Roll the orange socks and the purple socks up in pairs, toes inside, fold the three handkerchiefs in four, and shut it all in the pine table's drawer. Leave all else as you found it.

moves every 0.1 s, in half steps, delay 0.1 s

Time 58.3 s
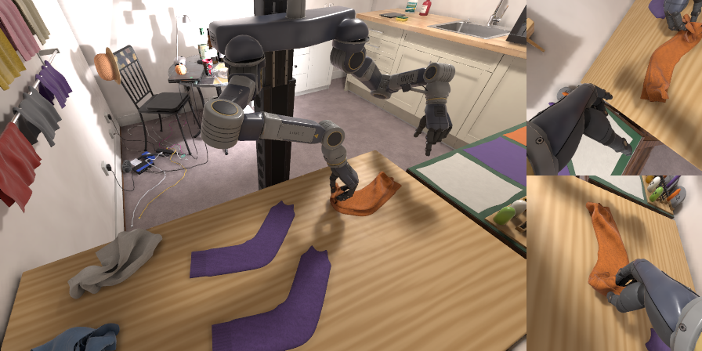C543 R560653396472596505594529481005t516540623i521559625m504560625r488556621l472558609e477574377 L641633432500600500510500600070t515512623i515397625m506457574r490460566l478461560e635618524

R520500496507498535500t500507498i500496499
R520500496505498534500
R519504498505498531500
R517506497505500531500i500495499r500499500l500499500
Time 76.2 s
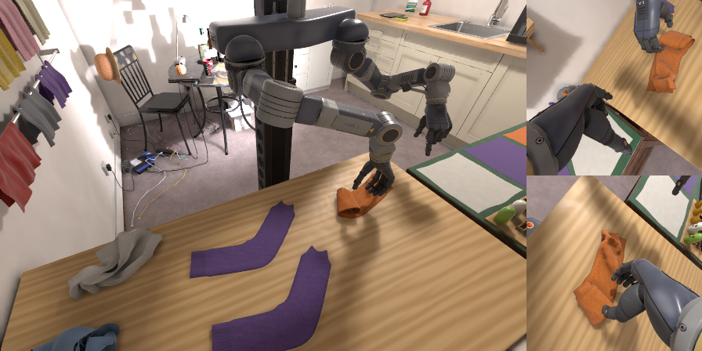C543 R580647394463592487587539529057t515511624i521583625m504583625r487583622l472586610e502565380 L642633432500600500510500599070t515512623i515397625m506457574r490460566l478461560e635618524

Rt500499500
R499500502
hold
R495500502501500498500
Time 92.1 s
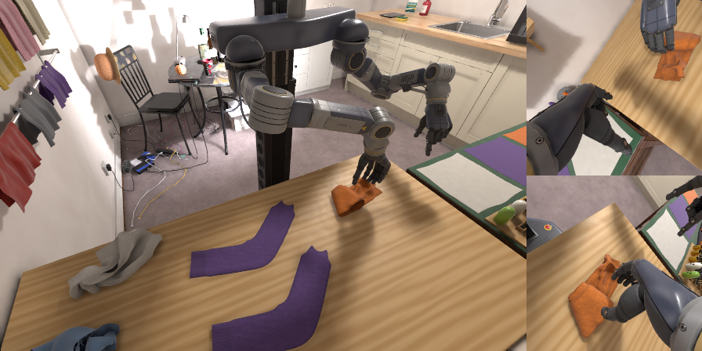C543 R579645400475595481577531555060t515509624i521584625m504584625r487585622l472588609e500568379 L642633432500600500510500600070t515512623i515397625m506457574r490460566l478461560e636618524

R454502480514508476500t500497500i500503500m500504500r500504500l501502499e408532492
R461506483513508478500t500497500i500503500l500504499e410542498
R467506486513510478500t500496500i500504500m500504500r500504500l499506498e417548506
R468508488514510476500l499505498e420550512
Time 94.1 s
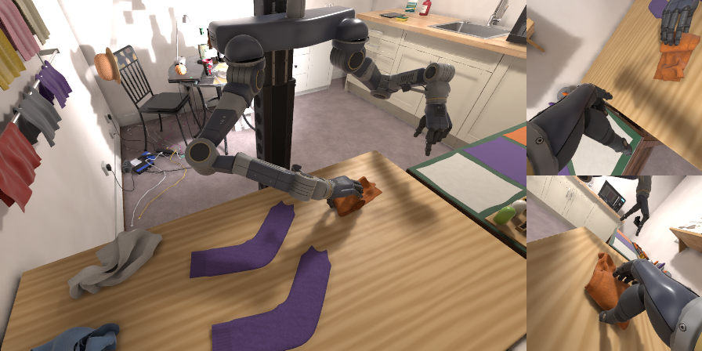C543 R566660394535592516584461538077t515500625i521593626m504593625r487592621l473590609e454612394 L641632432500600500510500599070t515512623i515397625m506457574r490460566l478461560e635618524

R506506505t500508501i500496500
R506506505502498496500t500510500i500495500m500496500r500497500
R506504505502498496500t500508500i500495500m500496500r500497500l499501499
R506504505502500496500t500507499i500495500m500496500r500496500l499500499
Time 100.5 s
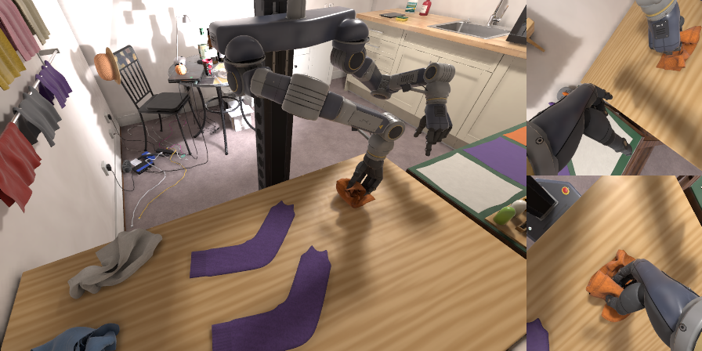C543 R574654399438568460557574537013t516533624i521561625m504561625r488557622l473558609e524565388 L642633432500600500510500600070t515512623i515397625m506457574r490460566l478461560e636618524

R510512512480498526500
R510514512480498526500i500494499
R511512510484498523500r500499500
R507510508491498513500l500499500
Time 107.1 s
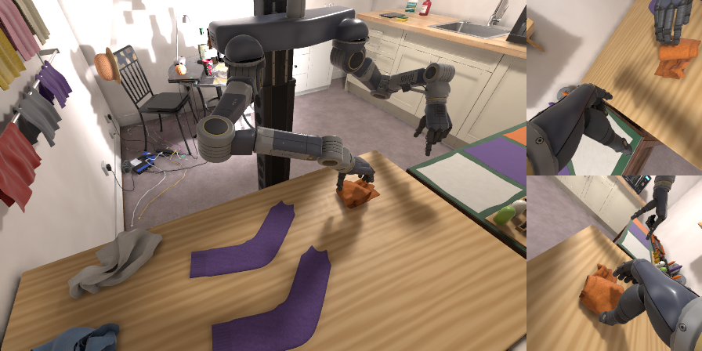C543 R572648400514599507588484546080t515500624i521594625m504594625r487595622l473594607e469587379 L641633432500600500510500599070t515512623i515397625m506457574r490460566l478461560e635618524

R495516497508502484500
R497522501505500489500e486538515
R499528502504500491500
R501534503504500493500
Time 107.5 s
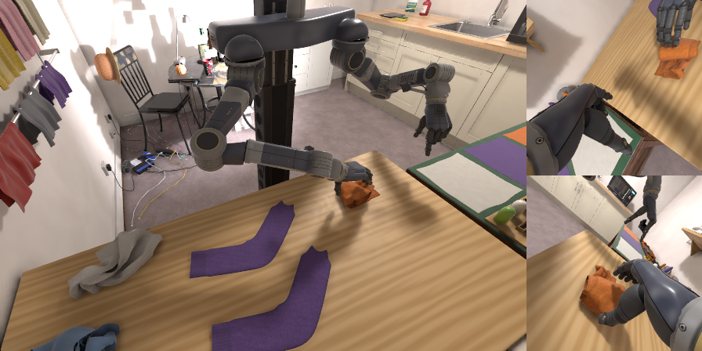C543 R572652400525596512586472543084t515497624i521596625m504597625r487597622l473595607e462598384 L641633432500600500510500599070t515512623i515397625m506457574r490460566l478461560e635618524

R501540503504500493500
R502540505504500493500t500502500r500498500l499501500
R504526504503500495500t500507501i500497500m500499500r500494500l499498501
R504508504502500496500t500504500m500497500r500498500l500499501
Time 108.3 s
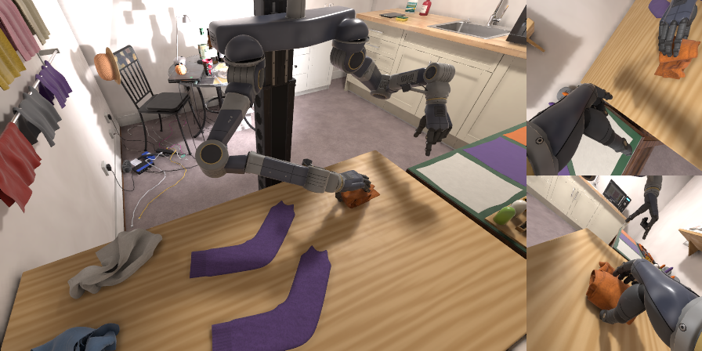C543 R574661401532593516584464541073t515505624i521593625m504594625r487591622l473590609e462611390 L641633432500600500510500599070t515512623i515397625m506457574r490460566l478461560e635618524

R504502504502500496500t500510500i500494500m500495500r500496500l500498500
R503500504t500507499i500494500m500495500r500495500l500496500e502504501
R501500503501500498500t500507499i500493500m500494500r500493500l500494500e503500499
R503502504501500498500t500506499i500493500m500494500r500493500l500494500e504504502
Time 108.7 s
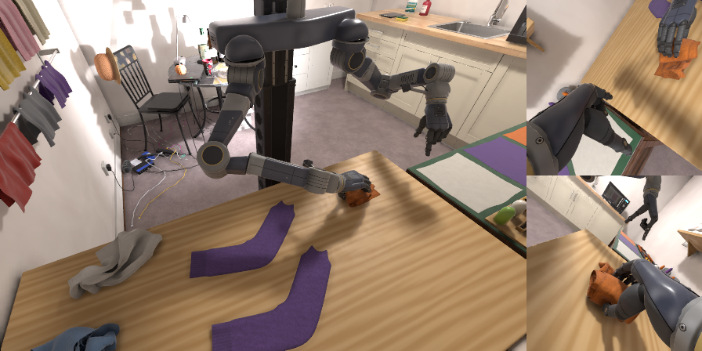C543 R576661402533593517583463541054t515517624i521585626m504587625r487585622l473587609e463612390 L641633432500600500510500600070t515512623i515397625m506457574r490460566l478461560e635618524

R503502504m500494499r500494500l500494500e503508504
R503500504501500498500m500495500r500495500l500495500e504506502
R501500503502500496500t500499500m500497500r500498500l500498500e501506503
R501500503t500496501m500498501
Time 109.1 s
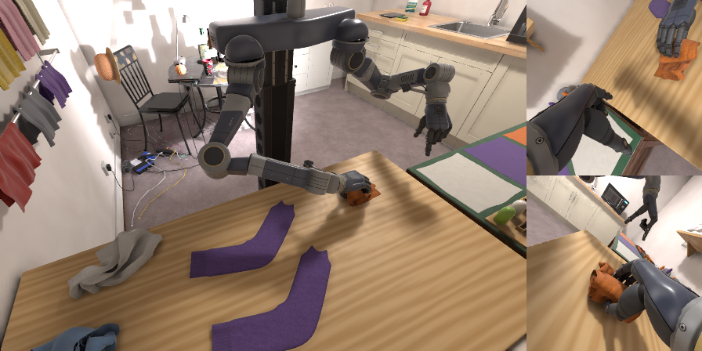C543 R577662402535592517583461541043t515521624i521579626m504581625r487578622l473580609e463613390 L641633432500600500510500599070t515512623i515397625m506457574r490460566l478461560e635618524

R501500503501500498500t500494501r500501500l500501500
R501500503501500498500t500498501i500497500m500496500r500499500l500499500
R501502503501500498500t500504500m500499500r500495500l500496500
R501504503499500497500t500509499i500495499m500498499l500495500
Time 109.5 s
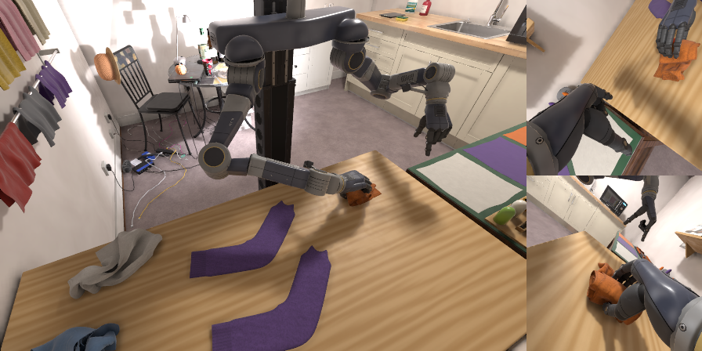C543 R577662403536591518582460540045t515518625i521578626m504578625r487578622l473579609e463614391 L641633432500600500510500599070t515512623i515397625m506457574r490460566l478461560e635618524

R501504503500500496500t501513498i500494499m500497499r500495500l500495500
R502502501502500496500t501511498i500494499m500496499
Rt501508499i500495500r500497500l500497500
R499498502501500498500t500505499i500495500m500497500r500497500l500497500
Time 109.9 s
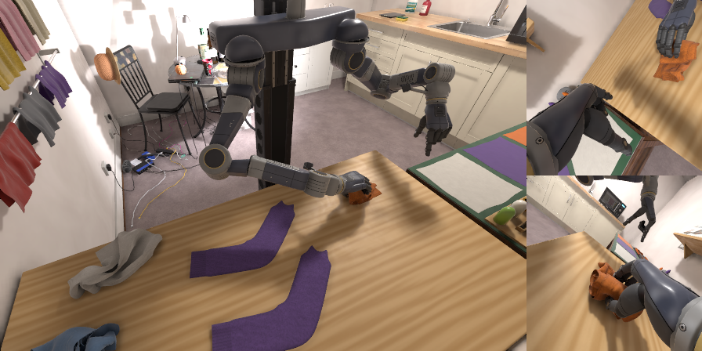C543 R578662403538591519581458540028t516530623i521572625m504575625r487572622l473574609e463616392 L641633432500600500510500599070t515512623i515397625m506457574r490460566l478461560e636618524

Rt500504499m500497500r500497500l500497500
R497500501501500498500t500505499i500495499m500496500r500496500l500497500
R497500501501500498500l500497500
Rt500504499i500496499m500497500r500497500
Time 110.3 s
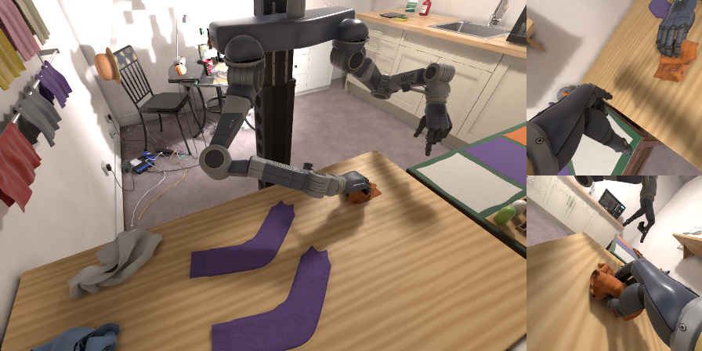C543 R578662403539590519581456540021t516533622i521568625m504571625r487568622l472570609e463617393 L641633432500600500510500599070t515512623i515397625m506457574r490460566l478461560e635618524

Rt500504499i500496499m500497500l500498500
Rr500498500l500498500
hold
Rt500504499i499496499r500498499
Rl500499500
Rm500498499
Ri500496500r500499500
Rm500498500
Rt501505499
Ri500496499r500498500l500499500
Rm500498500
Rt500506499i500495499m500497499l500498500
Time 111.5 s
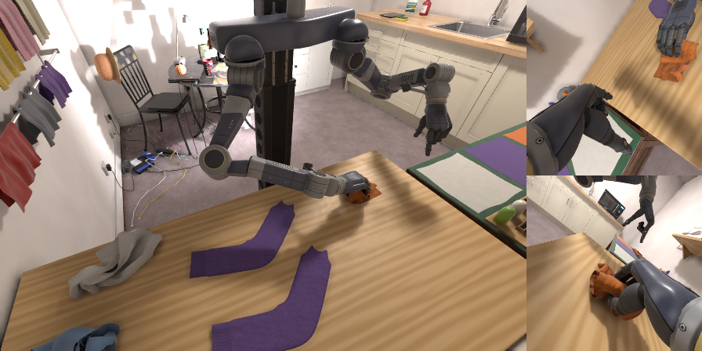C543 R578662403539590519581456540017t516535623i521566625m504568625r487564622l472565609e463617393 L641633432500600500510500599070t515512623i515397625m506457574r490460566l478461560e635618524

Rr500498500
hold
R496498500i500495499r500498500
R483496494499500502500m500497500r500498499l500499500
R470494488497500505500
R468492484496500507500t501506498r500498499
R469492487497500505500t501507498i500494499r500498500
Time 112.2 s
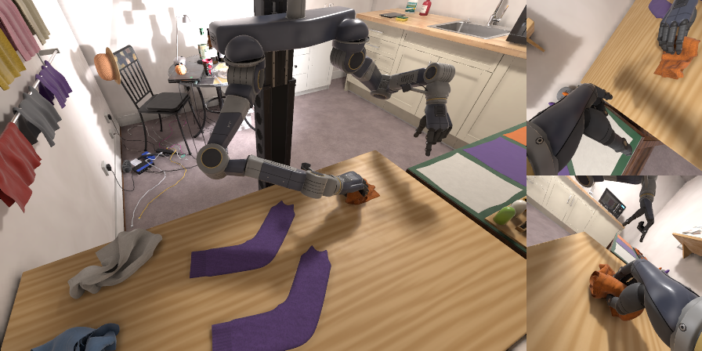C543 R575662401538591518581458540016t515535623i521565625m504567625r487563622l472564609e461616393 L642633432500600500510500599070t515512623i515397625m506457574r490460566l478461560e635618524

R474492489497500505500
R479492492496500507500m500498499l500499500e490474488
R485492495496500507500m500497499r500498500
R490490497496500509500
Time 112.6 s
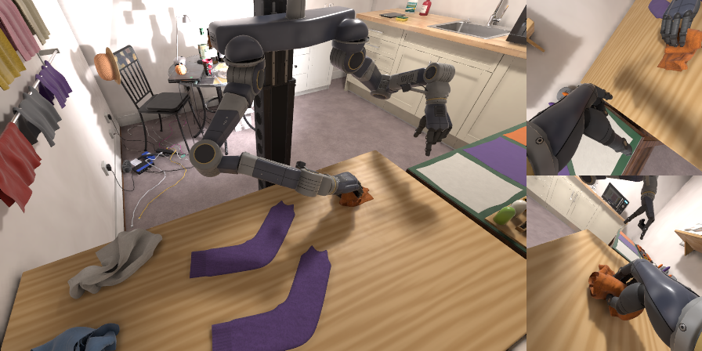C543 R569660399533593516583463541014t516536623i521564625m504566625r487562622l472563609e457611392 L641633432500600500510500599070t515512623i515397625m506457574r490460566l478461560e635619524

R498490499492498516500
R504488504488498523500
R508488506484498528500t500508498
R508488506484498528500e556414459
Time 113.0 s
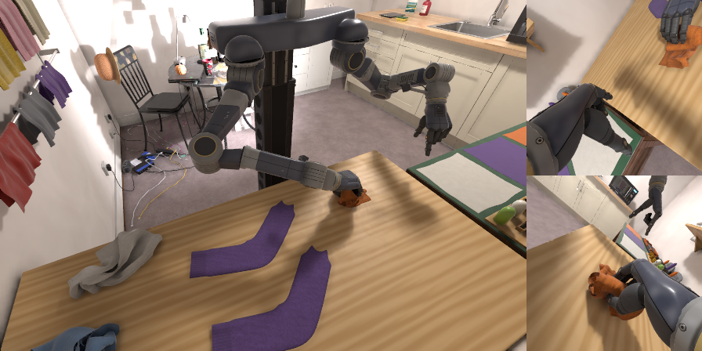C543 R568658398521597511587476544014t516535623i521564625m504565625r487562622l472563609e460602386 L641633432500600500510500599070t515512623i515397625m506457574r490460566l478461560e636618524

R509488509484498528500i499494499r501498499e562414466
R509490509486498529500l501499500e566424475
R510492507486498529500m501497499
R510492507484500528500i500494498r500498500
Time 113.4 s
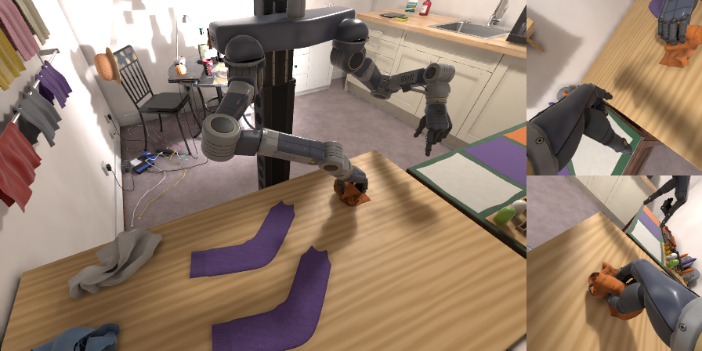C543 R569656399499600500588501547014t515535623i521564626m504565625r488561622l472562609e474584378 L641633432500600500510500600070t515512623i515397625m506457574r490460566l478461560e635619524

R512492508485498526500t501509497l500499500
R512494508485498526500
R513494509484498528500
R514494512484498528500e586462516
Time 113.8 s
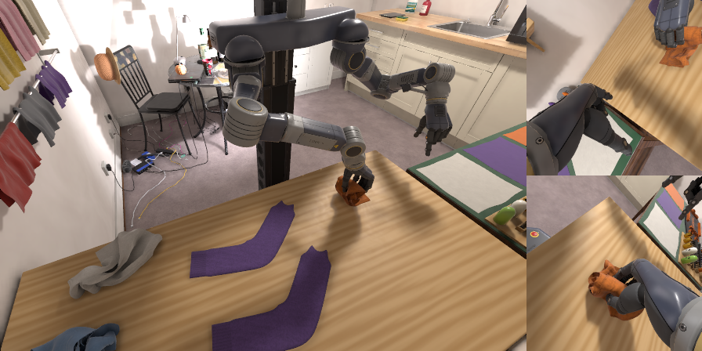C543 R571655400479597488585524546013t516535624i521563625m504564624r488560622l473561609e490573377 L642633432500600500510500599070t515512623i515397625m506457574r490460566l478461560e635618524

R514496512484498528500
R516498512484498528500
R514500512484498528500
R514500512484498528500
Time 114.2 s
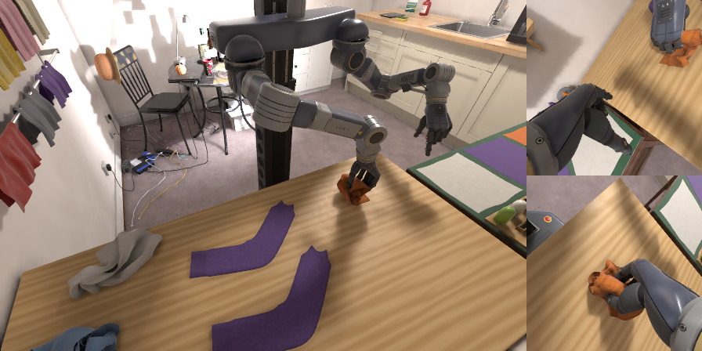C543 R574654402459588477577547543013t516535624i521563625m504564624r488560622l473561609e508566381 L642633432500600500510500599070t515512623i515397625m506457574r490460566l478461560e635618524

R514500512484498528500
R514502512483498525500e573504541
R514506512483498525500e573504547
R514508512484498528500
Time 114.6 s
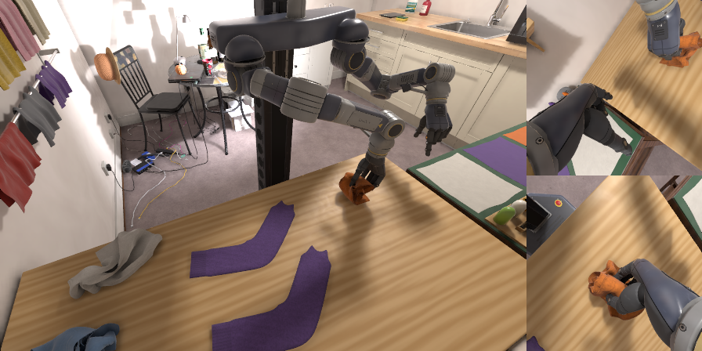C543 R577654403442574466564567537013t516535624i521563625m504564624r488560622l473561609e524566389 L642633432500600500510500599070t515512623i515397625m506457574r490460566l478461560e635618524

R514508512484496528500
R513510511482496527500
R513510511482498527500
R511510510484498523500
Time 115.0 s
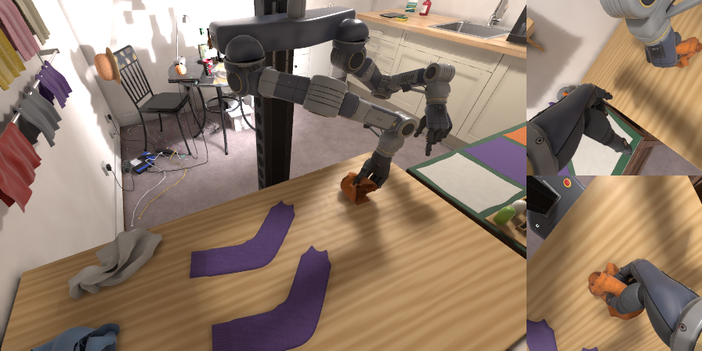C543 R581655405429555457547583529013t516535623i521563625m504564624r488560622l473561609e539571400 L642633432500600500510500600070t515512623i515397625m506457574r490460566l478461560e636618524

R509510509491498513500
R506508505
R503506504
hold
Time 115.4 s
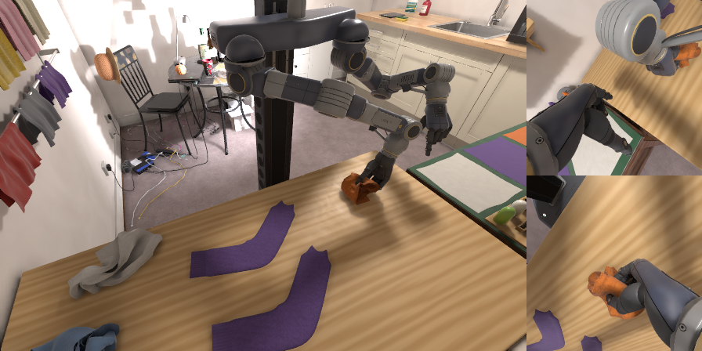C543 R583657407423543453537590523013t516535623i521562625m504564624r488560622l473561609e547577409 L642633432500600500510500600070t515512623i515397625m506457574r490460566l478461560e636618524

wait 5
R497498501
Rt500508498m500498500
R497496501t500504499i500497499m500499500r500501500l500502500
Rt499494500i500504500m500504500r500508500l500509500
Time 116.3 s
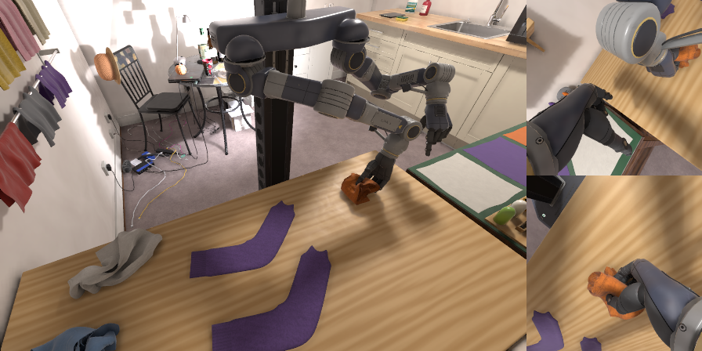C543 R583658407423544453537590523013t516535624i521562625m504564624r488560622l473561609e547577409 L642633432500600500510500599070t515512623i515397625m506457574r490460566l478461560e636618524

R497496501t499490501i500507501m500506501r500509500l500510500
R499496502t499490501r500508500l500508500
R499494502t500487500i500509500m499508500r500509500l500509500
R499494502502500496500t500494500i500505500m500504500r500505500l500505500
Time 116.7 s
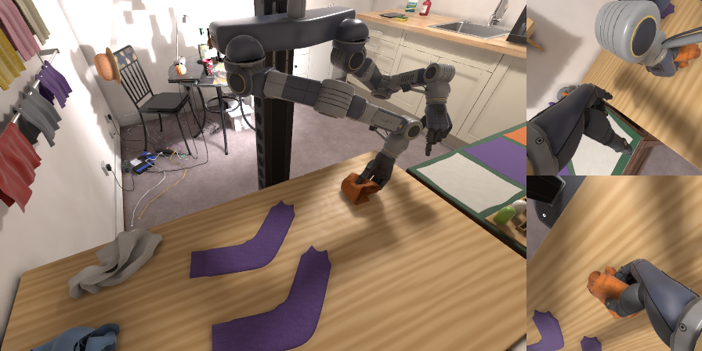C543 R583657407423544453537590523027t515526625i521568626m504569625r487568622l473570609e547577409 L642633432500600500510500599070t515512623i515397625m506457574r490460566l478461560e636618524

R501494503504500491500t500495500i500506500m500506500r500506500l500506500
R504492504509502487500t500497500m500504500l500504500e488482483 Le500500500
R507492508510502485500i500503500m500504500r500504500l500504500
R509490509510500485500t500496500i500503500m500504500r500504500l500504500
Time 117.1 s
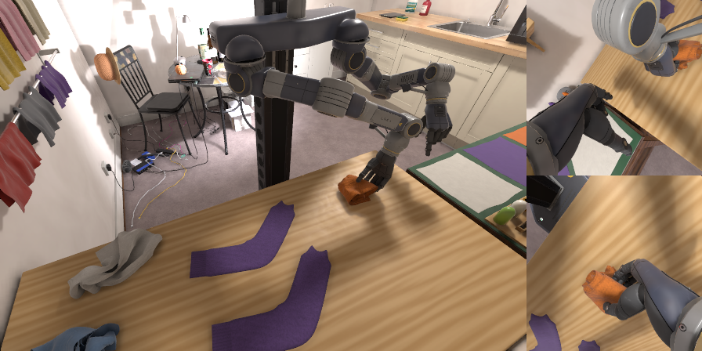C543 R584656408426550455542587526042t515518625i521575626m504575625r487576622l472578609e545574407 L642633432500600500510500599070t515512623i515397625m506457574r490460566l478461560e636618524

R511490510510500485500
R510488507510500485500t500497500i500503500m500503500r500503500l500503500
R508488506511500483500
R503488504512500481500t501496500i500505500m500504500r500504500l500503500
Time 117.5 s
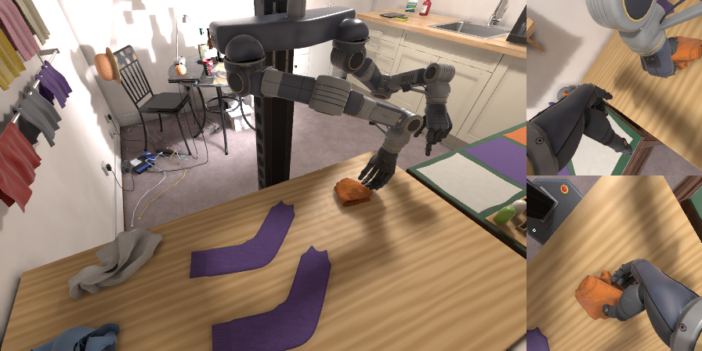C543 R587654409432561459552579532049t514515625i521578626m504579625r487580622l472582609e541571403 L642633432500600500510500599070t515512623i515397625m506457574r490460566l478461560e635618524

R496484500514500476500l500503500
R492482498517500470500t500494500i500505500m500505500r500505500l500505500e444474452
R492480498520500470500i500504500m500504500
R491478496520500470500t500494500i500505500m500505500r500506500l501502500
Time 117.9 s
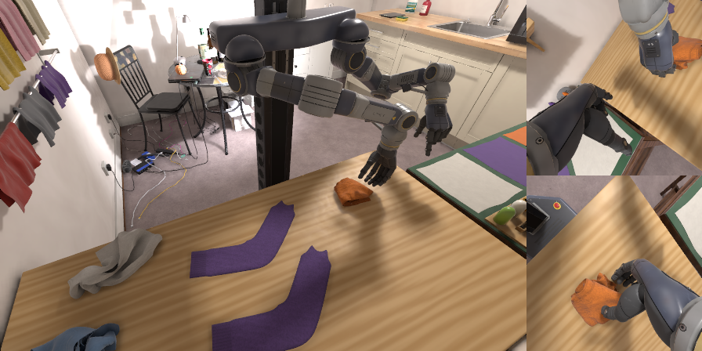C543 R588652410445576466565565540058t515511625i521583626m504583625r487584622l472586609e532567394 L642633432500600500510500599070t515512623i515397625m506457574r490460566l478461560e635618524

R489476495520500470500i500504500m500504500
R487474494520500470500t500494500i500506500m500506500r500506500l501503499
R486474493520502470500l500503499e420506463
R487478496518502473500e431504472
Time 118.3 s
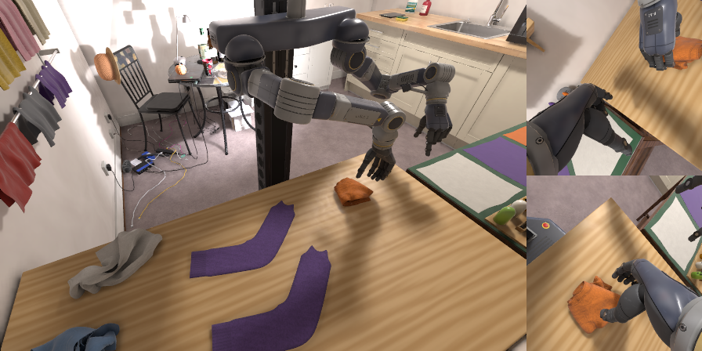C543 R587647409465591478578541548069t515505625i521589626m504589625r487590622l473589609e516566384 L642633432500600500510500599070t515512623i515397625m506457574r490460566l478461560e635618524

R492486498509500487500e464504487
Rl500501500
R497500501500500500500
Rl500501500
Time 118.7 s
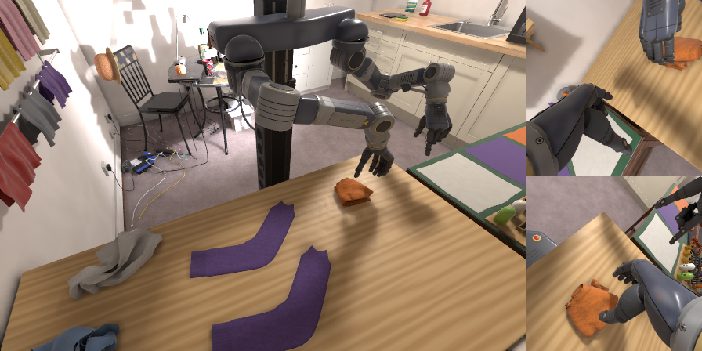C543 R586645409476596486582528550075t515502625i521592626m504592625r487592622l473592608e507566381 L641633432500600500510500599070t515512623i515397625m506457574r490460566l478461560e635618524

Rl500501500
hold
hold
R497500501
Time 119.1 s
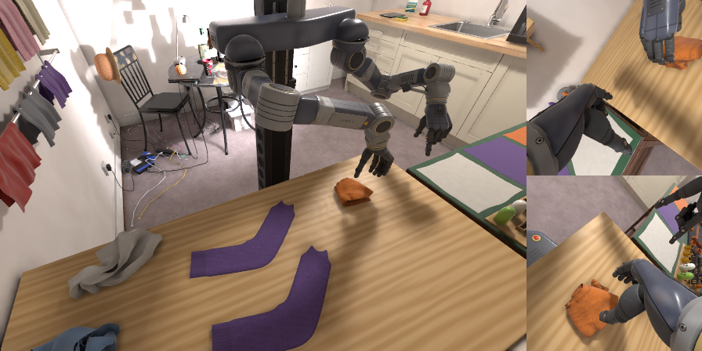C543 R586645409477596486582527550075t515502625i521592626m504592625r487592622l473592608e506567380 L641633432500600500510500599070t515512623i515397625m506457574r490460566l478461560e635618524

hold
hold
R481500493505502489500t500499500i500501500m500501500r500501500l500503499 L496490507
R467500486511504479500t500498500i500502500m500502500r500502500 L497482514
R461498483513504473500 L496478516
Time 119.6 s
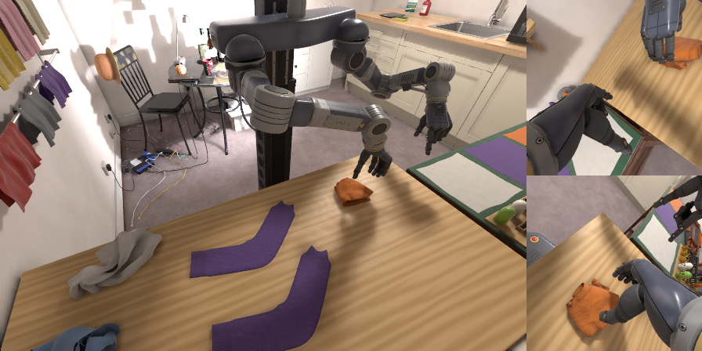C543 R584645408481598488584522550076t515501625i521593626m504592625r487593622l473593608e503567380 L642632433500600500510500599070t515512623i515397625m506457574r490460566l478461560e635618524

R463498484515504474500t500498500i500502500m500502500r500502500l499502499 L497478514
R463500484514504476500e411542494 L499478515
R465502485514504476500t500498500i500502500m500502500r500502500l500503499e414546502 L499480515
R465502485514504476500e411556509 L499480515
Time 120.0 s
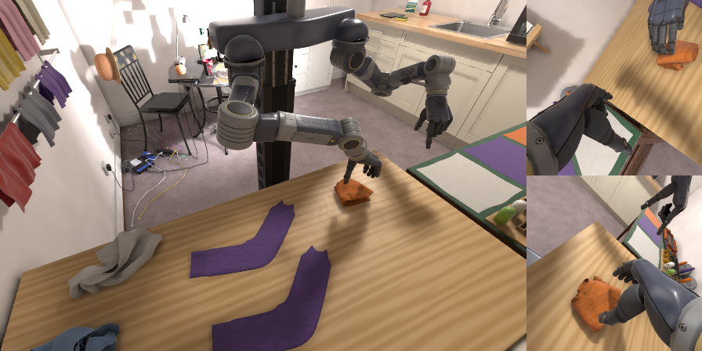C543 R577645404501600499588500548081t515499625i521595626m504595625r487595622l473593608e483575377 L642627436500600500510500600070t515512623i515397625m506457574r490460566l478461560e636616526

R463502484512504475500t500498500i500502500m500502500r500502500e415564518 L496480516
R463502484512504475500m500502500e420570527 L496478516
R465500485515504474500t500498500i500502500m500502500r500503499l499503499e424572536 L499478515
R465502485514504476500m500502500 L499480515
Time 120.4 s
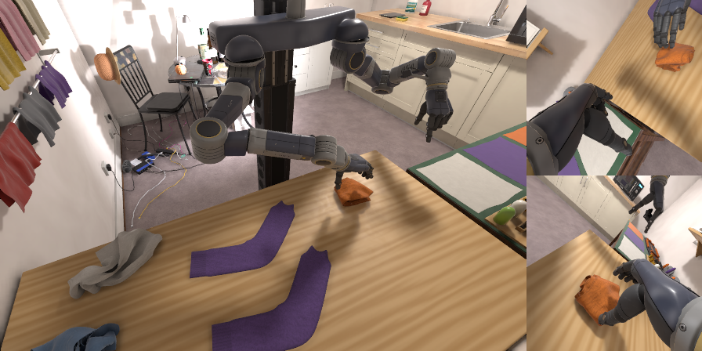C543 R570646401520598509587478544085t514496624i521597626m504597625r487597622l473597606e464589381 L642623439500600500510500600070t515512623i515397625m506457574r490460566l478461560e636615528

R464502482514504476500t501498500i500502500m500502500r500502500 L499480515
R463502484514504476500l500501499 L498480517
R467504486512504477500 L497480514
R479502492507504486500 L498488508
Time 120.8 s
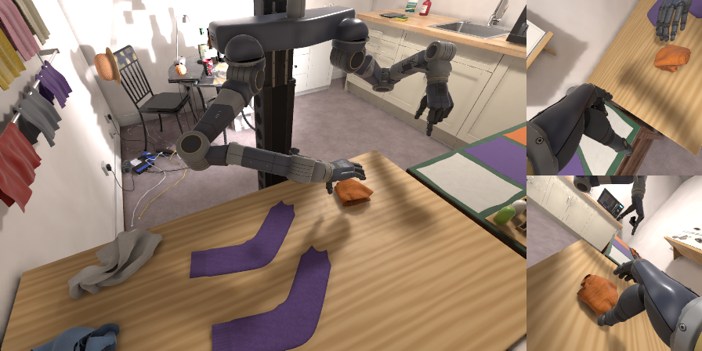C543 R563646398539590518582457538090t515494624i521600626m504599625r487600622l472599605e450605392 L642618442500600500510500600070t515512623i515397625m506457574r490460566l478461560e637613529

Rl501499501 L498496504
hold
Rl500499501
Rl500501500 L499500502
